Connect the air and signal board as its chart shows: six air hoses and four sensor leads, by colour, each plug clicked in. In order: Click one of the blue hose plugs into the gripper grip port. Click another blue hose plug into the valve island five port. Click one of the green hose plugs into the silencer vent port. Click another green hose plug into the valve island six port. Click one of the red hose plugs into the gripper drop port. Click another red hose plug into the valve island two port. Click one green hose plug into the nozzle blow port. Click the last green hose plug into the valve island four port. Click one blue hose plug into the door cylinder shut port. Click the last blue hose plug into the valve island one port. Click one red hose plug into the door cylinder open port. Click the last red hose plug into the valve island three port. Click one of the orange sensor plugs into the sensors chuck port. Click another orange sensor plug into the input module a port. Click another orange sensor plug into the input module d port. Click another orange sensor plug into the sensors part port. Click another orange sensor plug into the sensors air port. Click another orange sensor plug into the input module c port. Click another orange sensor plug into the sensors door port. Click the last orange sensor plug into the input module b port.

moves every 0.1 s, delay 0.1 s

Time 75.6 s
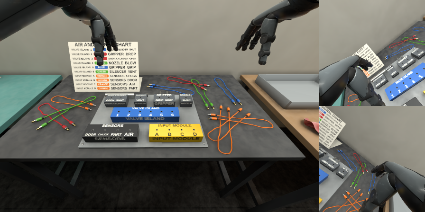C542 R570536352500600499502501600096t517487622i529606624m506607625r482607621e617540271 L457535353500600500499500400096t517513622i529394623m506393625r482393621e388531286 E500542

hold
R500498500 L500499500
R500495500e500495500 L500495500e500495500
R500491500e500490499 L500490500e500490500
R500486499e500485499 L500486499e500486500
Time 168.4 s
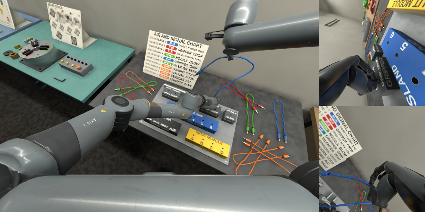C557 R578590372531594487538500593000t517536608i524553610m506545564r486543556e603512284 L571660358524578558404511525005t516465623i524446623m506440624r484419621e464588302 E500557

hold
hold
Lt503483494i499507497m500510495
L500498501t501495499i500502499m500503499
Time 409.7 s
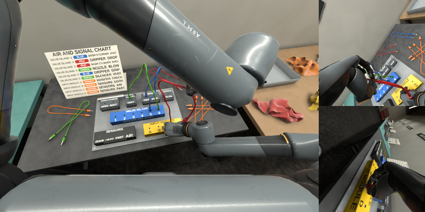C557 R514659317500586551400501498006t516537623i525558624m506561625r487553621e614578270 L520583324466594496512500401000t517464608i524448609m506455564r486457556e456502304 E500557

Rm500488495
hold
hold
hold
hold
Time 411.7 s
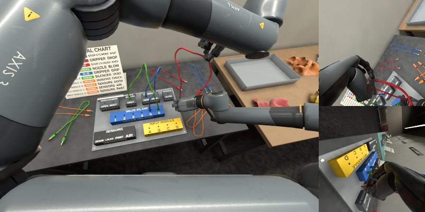C557 R526648349482579559403496476006t516537623i525558624m506561625r487553621e615561279 L541578362465594498504499400000t517464608i524448609m506455564r486457556e474515305 E500557

R482499542504492503500 L489505550501503500500e505520506
R479500538504493503500 L486506545501503500500e503519505
R472502529503493503500t505527488i499483493m500486494 L478508536
R465504521503493503500t506531485i498481492m500485493 L471510528501502499500
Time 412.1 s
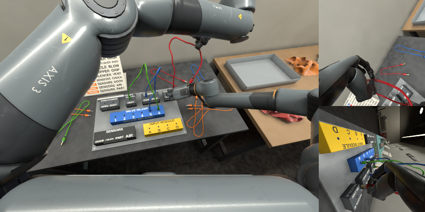C557 R517648367471574561407492465006t516537623i525558624m506561625r487553621e604565292 L536580383465594499500499400000t517464608i524448609m506455564r486457556e476524307 E500557

R460506515504493503500t506534483i498480491m500484493 L466511522501503499500
R459508510503494503500t505528487i499484493m500486494 L466514517501503500500
R466511506502496502500m500487494 L474516513501503500500
R477512504501498501500t506531485i499482492m500485493 L483517510500502500500
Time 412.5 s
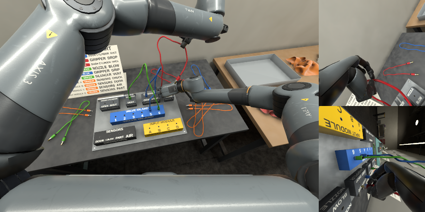C557 R501651373462570560411490455005t516537623i524558624m506561625r487553621e592572301 L522586392466594501497500400000t517464608i524448609m506455564r486457556e467525312 E500557

R487513502t506534482i498481491m500484492 L491515506e494504503
R494513501501500500500t506531485i499482492m500485493 L496514502e498503501
R498510500t504524490i499486495m500487494 L499511500
R500507500i499487495 L499508499
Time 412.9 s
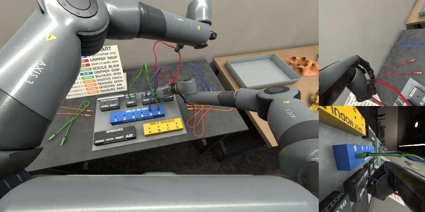C557 R495657374461569561412490454005t517538623i524557624m506561625r487553621e584578303 L518593395466594501495500400000t517464608i524448609m506455564r486457556e463527314 E500557

R500504500
Rt505528487i499486493m500486493
Rt506531485i499484493m500485493 L500501501
Rt507534482i499482491m500484492
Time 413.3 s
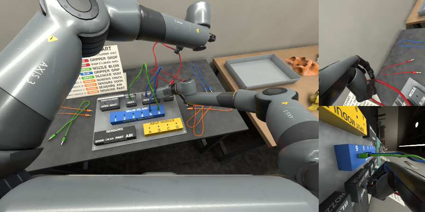C557 R495657375460568561412490454005t516537623i524557624m506561625r487553621e584579303 L518594395466594502496500400000t517464608i524448609m506455564r486457556e463528315 E500557

Ri499482492
hold
Rt506533483 L500500501
R500503500 L499501502
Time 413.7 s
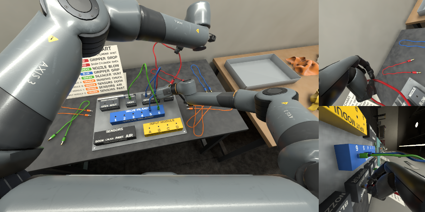C557 R495657375460568561412490454004t516538623i524557624m506561625r487553621e584579303 L518594395466594502496500400000t517464608i524448609m506455564r486457556e463528314 E500557

L500501502
hold
hold
hold
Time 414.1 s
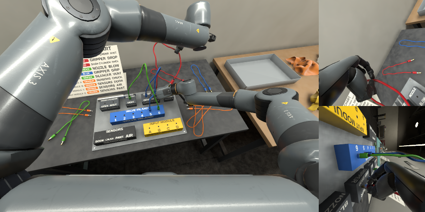C557 R495657375460568561412490454004t516538623i524556624m506561625r487553621e584579303 L518594395466594501496500400000t517464608i524448609m506455564r486457556e463529314 E500557

R499501502495500498500
R498500504492499496500
R497501504
R497502503498500499500t507530486i499485493m500484492
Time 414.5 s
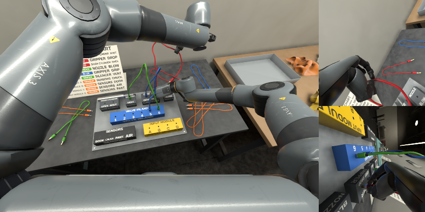C557 R494657376462573556412490454004t516538623i524556624m506561625r487553621e581576305 L518594395466594501496500400000t517464608i524448609m506455564r486457556e463529314 E500557

R497503501t507533483i499483492m500483491
R497503501
R497503501
R496503502t508533483
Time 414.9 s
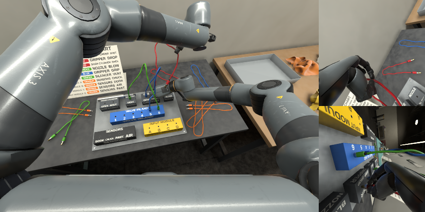C557 R493657376462574556412489454004t516538623i524556623m506561625r487553621e579575307 L518594395466594502496500400000t517464608i524448609m506455564r486457556e463529315 E500557

R496504502
R496504502
R497505500 L499500501
R499506499
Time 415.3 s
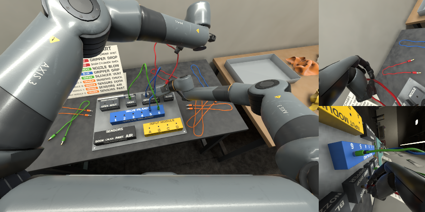C557 R492658377462574556412489454004t516538623i524556623m506561625r487553621e578576307 L518594395466594502496500400000t517464608i524448609m506455564r486457556e463529315 E500557

R500504500
R500505500 L499500500
R500504500 L500500500
hold
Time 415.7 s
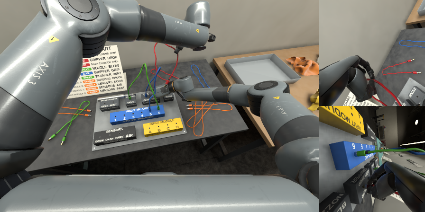C557 R493659377462574556412489454004t516538623i524556623m506561625r487553621e578576307 L518594395466594502496500400000t517464608i524448609m506455564r486457556e463529314 E500557

hold
hold
hold
hold
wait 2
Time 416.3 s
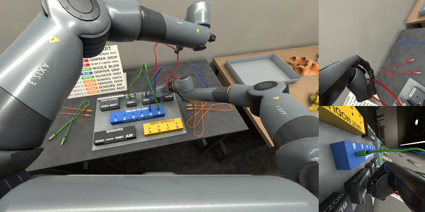C557 R493659376462574556412489454004t516538623i524556623m506561625r487553621e578577306 L518594395466594501496500400000t517464608i524448609m506455564r486457556e463529314 E500557

hold
Rt503516494i499488494m500485492r499507499
Rt505522492i499486494
Rt505522491i499487494m500486493r499507499
Rr499510501
Rr499511501
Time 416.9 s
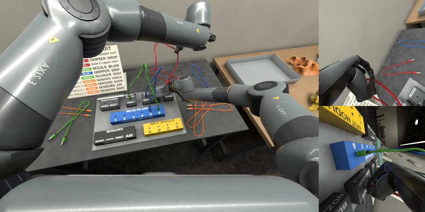C557 R493659376462574556412489454005t516536624i524555623m506560624r486560620e578577306 L518594395466594501496500400000t517464608i524448609m506455564r486457556e463529314 E500557

Rt505523491r499511501
Rr499511500
hold
hold
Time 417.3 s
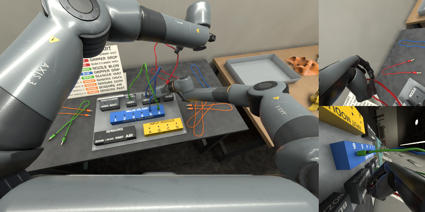C557 R493659376462574556412489454005t516536623i524555623m506560624r485573621e578577306 L518594395466594501496500400000t517464608i524448609m506455564r486457556e463529314 E500557

R501503500
R501504500501500500500
R501506500
R501508500
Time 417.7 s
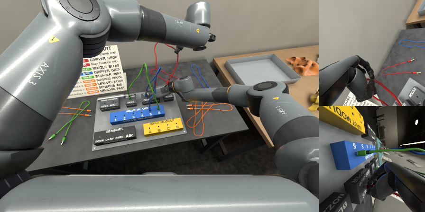C557 R493659377462574556412489454005t516536623i524555623m506560624r485577621e578577306 L518594395466594502496500400000t517464608i524448609m506455564r486457556e463529314 E500557

hold
hold
hold
R502508502495499499500
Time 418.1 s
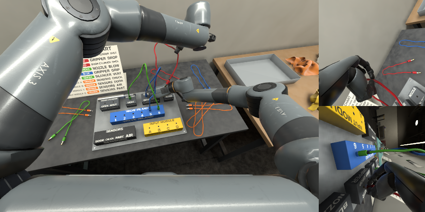C557 R493659377462573556412489454005t516536623i524555623m506560624r485577621e578578307 L518594395466594502496500400000t517464608i524448609m506455564r486457556e463529315 E500557

R503508504492498501500
R503510503497498504500
R504512500504499505500
R503513497508502502500
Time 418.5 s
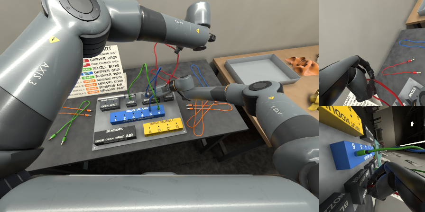C557 R493659378458575552413484453005t516536623i524555623m506560624r485577621e576578307 L518594395466594502496500400000t517464608i524448609m506455564r486457556e463529315 E500557

R501513497509504497500
R500513498505504491500
R498513500500504489500
R499513502494502491500
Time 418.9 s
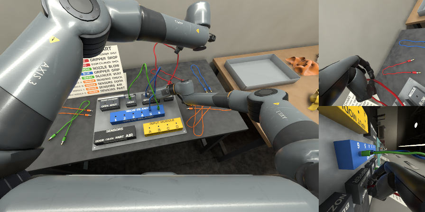C557 R492660377461569561411491454005t514536623i524555623m506560624r485577621e579581305 L518594395466594502496500400000t517464608i524448609m506455564r486457556e463529315 E500557

R500513505490500494500
R503514506490498500500
R505515506492497505500
R505514502499499504500
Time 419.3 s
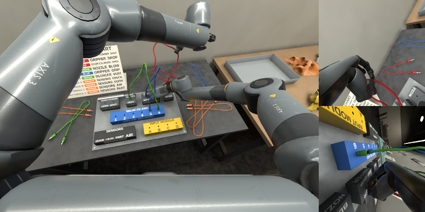C557 R492661378466577554411492455005t514536623i524555623m506560624r485577621e575576309 L518594395466594502496500400000t517464608i524448609m506455564r486457556e463529315 E500557

R504513499505501501500
R504512499505502499500
R503510500
R502505500
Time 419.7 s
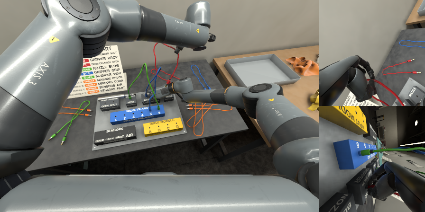C557 R493662377462573556412489454005t514536623i524555623m506561624r485577621e576579307 L518594395466594502496500400000t517464608i524448609m506455564r486457556e463529315 E500557

R502499500499500499500
R502498500
hold
hold
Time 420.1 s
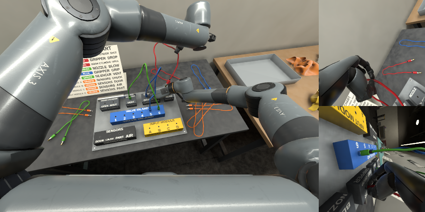C557 R493661376463574556412490454005t515536623i524555623m506561625r485577621e578578306 L518594395466594501496500400000t517464608i524448609m506455564r486457556e463529314 E500557

hold
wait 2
R501500500t505517494i499491496m500489495r500503500
Rt502506499i500497499m500496499r500501500
Rt500499500i500501500m500501500
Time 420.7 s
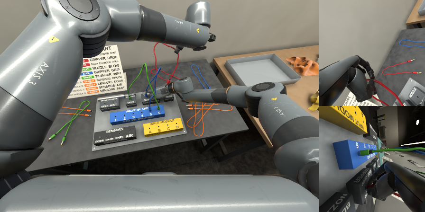C557 R493661376463574556412490454006t515536623i524555623m506561625r485578621e577578306 L518594395466594501496500400000t517464608i524448609m506455564r486457556e463529314 E500557

R502499499t500499500i500501500m500501500
R503497497t500498499i500502500m500502499r500501500
R504494494t500498500i500503500m500501499r500503500
R507490490t500493500i501507501m500504499r499506500
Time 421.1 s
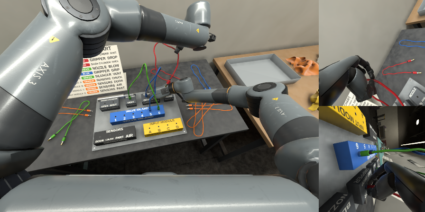C557 R493661376463574556412490454009t515535623i524557623m506564625r485579621e578577306 L518594395466594501496500400000t517464608i524448609m506455564r486457556e463529314 E500557

R509487487t501490500i501510501m500508499r499507500 L499500499
R514484485500501500500t502492500i501509501m500506500r500504500
R519481485500503500500m500502500r500501500
R527480487500506499500t501498500r500497500
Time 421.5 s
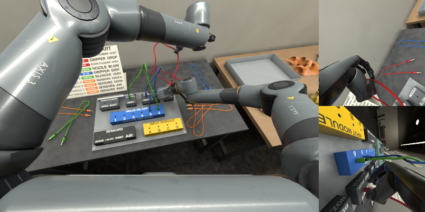C557 R497655371463574557411490455026t516526623i525566624m506571624r484585621e587573303 L518594395466594501496500400000t517464608i524448609m506455564r486457556e463529314 E500557

R535481489499509499500i500502500r500496500
R541483492499511499500r500495500
R544484494499510499500r500496500 L501499500
R546487494499508499500r500496500 L501499500
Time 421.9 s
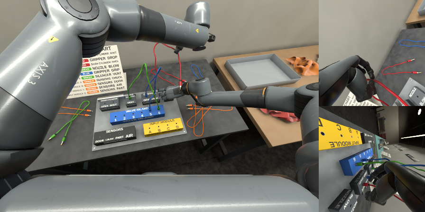C557 R512647366472575560406491467029t516524623i526569624m506570624r484582621e602566295 L518594395466594501496500400000t517464608i524448609m506455564r486457556e463529314 E500557

R546488495500505499500r500495500
R547490495r500495500
R547491495r500495500 L500500498500501500500
R547492495r500495500 L502499490499504501500
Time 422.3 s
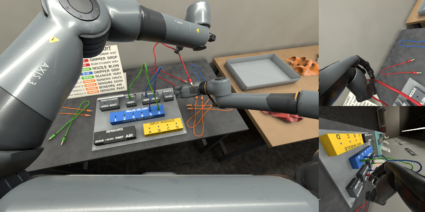C557 R533641363478575562403493475029t516524623i526570624m506570624r485576621e613559284 L518594395466594501496500400000t517464608i524448609m506455564r486457556e463529314 E500557

R547492495r500495500 L503497481499508502500
R548491495 L502496477499509502500
R546491495 L501497474498510502500e484483498
R538493496 L500499467497513503500e481481497
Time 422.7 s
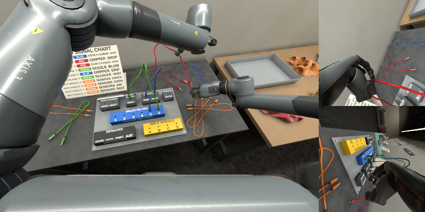C557 R554637361478575562404493475029t516524623i526570624m506570624r485570621e619552274 L519593388464593504486499401000t517464608i524448609m506455564r486457556e458524314 E500557

R528495497 L500499459497517504500e477479495
R515497499 L497501455497519504500e475480494
L494502455498519504500e475482494
R499500500 L489505456498518505500e475486494
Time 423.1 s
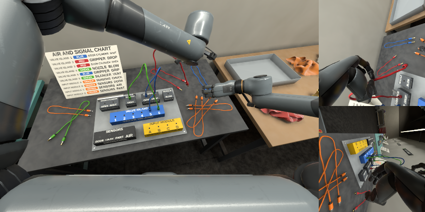C557 R567635359478575562404492475029t516524623i526570624m506570624r485570621e621549270 L518593372461591510463494407000t517464608i524448609m506455564r486457556e448515312 E500557

R496500498500501500500 L484508459498518505500e474489494
R483498491500503500500 L479512465498519505500e472492494
R468494483500504499500 L476513470499519505500
R460492478499505499500 L471515474499518506500
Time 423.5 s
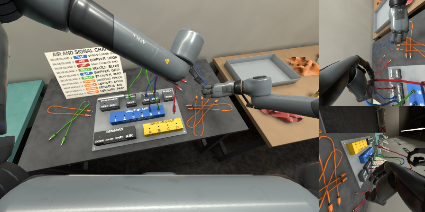C557 R564635358479575562403492477029t516524623i526570624m506570624r485570621e621549269 L512597355458589520439489422000t517464608i524448609m506455564r486457556e437510309 E500557

R459491477499505499500 L467516479500518506500
R458492477500505500500 L465517487500519505500
R459492477500505500500 L464518494500518505500
R460492478500505499500 L466517498501516504500e467507488
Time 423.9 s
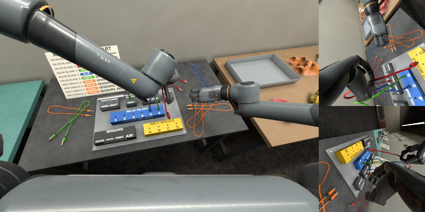C557 R546632349485576563401493484029t516524623i526570624m506570624r485570621e622548266 L499604346459585533420484442000t517464608i524448609m506455564r486457556e422512307 E500557

R459492478500505499500 L469516500501515504500
R460493478500505500500 L474513502501512503500
R462492479500505500500 L479510504500510503500
R469494483500504500500 L484508504500508502500
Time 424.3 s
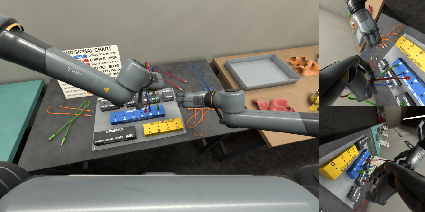C557 R529628339491577564400495492029t516524623i526570624m506570624r485570621e622553266 L485610346463582544410480461000t517464608i524448609m506455564r486457556e408515302 E500557

R478496488500503500500 L489506503500505501500
R489498494 L494503502500502501500
hold
hold
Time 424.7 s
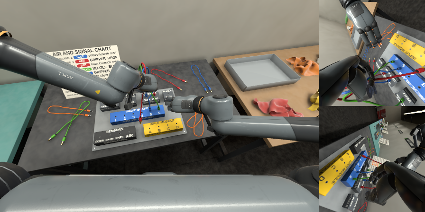C557 R519626334495577564400495497029t516524623i526570624m506570624r485570621e621559269 L480613348465581547408478469000t517464608i524448609m506455564r486457556e404516299 E500557

L501500500500500500500
hold
hold
hold
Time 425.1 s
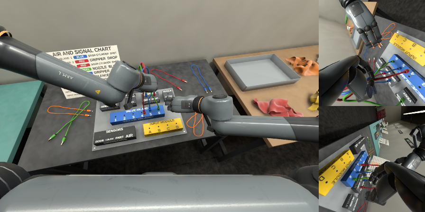C557 R519626334494577564400495497029t516524623i526570624m506570624r485570621e620559269 L480613348465581547408478469000t517464608i524448609m506455564r486457556e404516299 E500557

hold
hold
hold
hold
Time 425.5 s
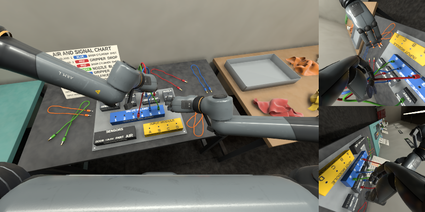C557 R519626334494577564400495497029t516524623i526570624m506570624r485570621e620559269 L480613348465581547408478469000t517464608i524448609m506455564r486457556e404516299 E500557

hold
hold
hold
hold
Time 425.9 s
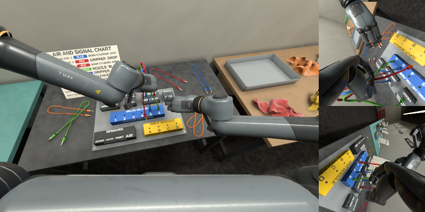C557 R519626334494577564400495497029t516524623i526570624m506570624r485570621e620559269 L480613348465581547408478469000t517464608i524448609m506455564r486457556e404516299 E500557

hold
hold
hold
hold
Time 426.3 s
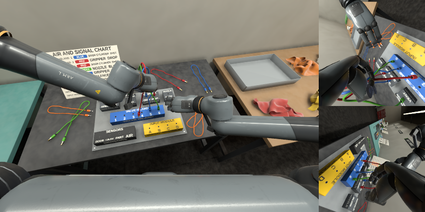C557 R519626334494577564400495497029t516524623i526570624m506570624r485570621e620559269 L480613348465581547408478469000t517464608i524448609m506455564r486457556e404516299 E500557

hold
hold
hold
hold
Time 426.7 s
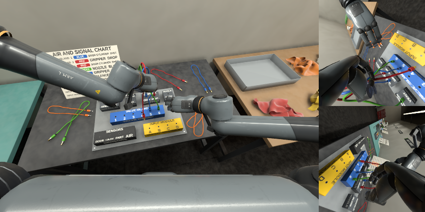C557 R519626334494577564400495497029t516524623i526570624m506570624r485570621e620559269 L480613348465581547408478469000t517464608i524448609m506455564r486457556e404516299 E500557

hold
hold
hold
hold
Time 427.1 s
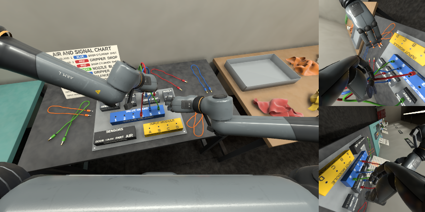C557 R519626334494577564400495497029t516524623i526570624m506570624r485570621e620559269 L480613348465581547408478469000t517464608i524448609m506455564r486457556e404516299 E500557

hold
hold
hold
hold
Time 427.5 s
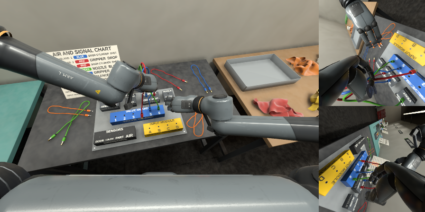C557 R519626334494577564400495497029t516524623i526570624m506570624r485570621e620559269 L480613348465581547408478469000t517464608i524448609m506455564r486457556e404516299 E500557

hold
hold
hold
hold
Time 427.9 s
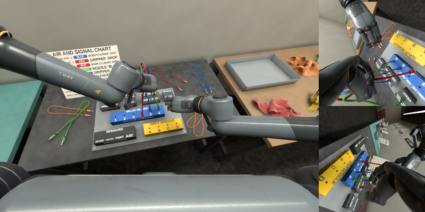C557 R519626334494577564400495497029t516524623i526570624m506570624r485570621e620559269 L480613348465581547408478469000t517464608i524448609m506455564r486457556e404516299 E500557

hold
hold
hold
hold
